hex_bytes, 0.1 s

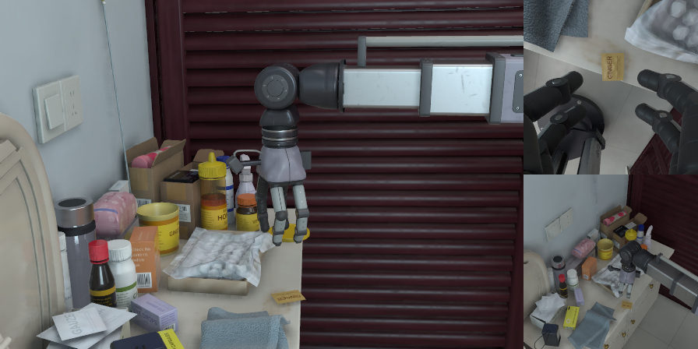R 26 376 992, 0 100 0, -30 0 95, 49, tips 18 -33 147, 18 33 147, -18 33 147, -18 -33 147. Camera 1069, -1 27 96, 100 2 0

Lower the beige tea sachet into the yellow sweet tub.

8008008808008008009B4800800800800800800800800800800800800
